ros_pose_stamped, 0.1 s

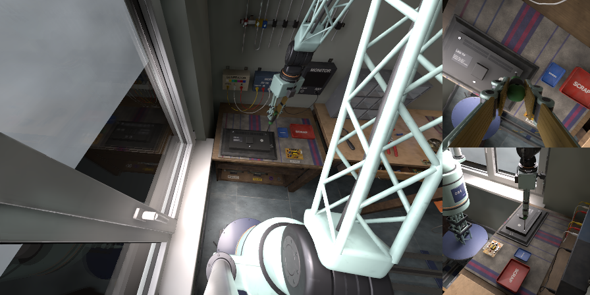R 715 -34 248, 0 0 -100, 40 -91 0, 31. Camera 50 217 882, 54 5 -84, 9 -100 0
pose: {position: {x: 0.7155, y: -0.0343, z: 0.2485}, orientation: {x: 0.978, y: 0.207, z: -0.001, w: 0.000}}
gripper: {position: 0.0305}

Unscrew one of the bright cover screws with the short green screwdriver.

pose: {position: {x: 0.7160, y: -0.0351, z: 0.2484}, orientation: {x: 1.000, y: 0.026, z: 0.000, w: 0.000}}
gripper: {position: 0.0004}
